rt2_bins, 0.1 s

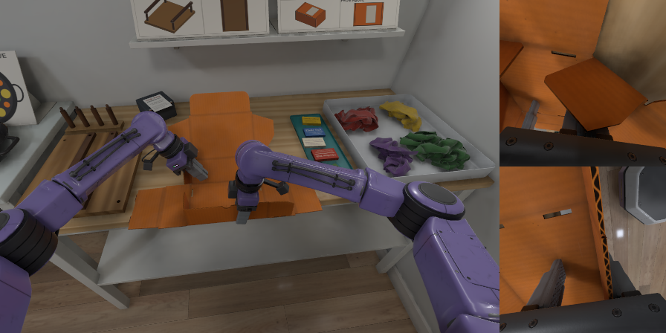R 508 -31 836, 4 17 -98, -100 3 -3, 52. L 633 76 866, -1 -49 -87, 100 -3 1, 6. Base. Head -7 46. Camera 126 -10 1404, 70 -8 -71, -12 -99 0

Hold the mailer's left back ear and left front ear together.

0 128 128 128 128 128 128 113 128 128 128 128 128 128 233 128 128 128 128 128
